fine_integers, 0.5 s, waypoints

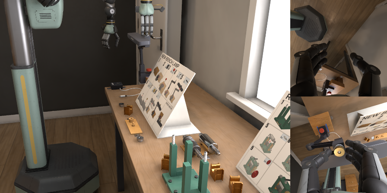R 564 -260 361, 0 0 -100, -17 -99 0, 36, tips 0 -28 145, 23 26 146, 0 26 147, -23 26 146. L 432 230 209, 0 1 -100, 86 51 0, 61, tips 0 40 145, 23 -38 146, 0 -38 146, -23 -38 146. Base. Camera 199 -1752 557, 22 91 -35, 97 -23 0
56366,-26036,36090,-31276,2639,26,3626,0,-2760,14531,2303,2592,14633,0,2636,14658,-2303,2598,14643,43204,23013,20904,-15579,-27197,-129,6096,0,4029,14478,2303,-3837,14637,0,-3837,14625,-2303,-3847,14646,0,0,0

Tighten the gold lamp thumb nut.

56198,-26106,36136,-28693,-12758,-29,2479,0,-2160,14431,2303,2192,14633,0,2136,14658,-2303,2098,14643,43215,23027,20921,-15579,-27196,-144,6154,0,4043,14480,2303,-3855,14639,0,-3867,14629,-2303,-3878,14649,2,2,2
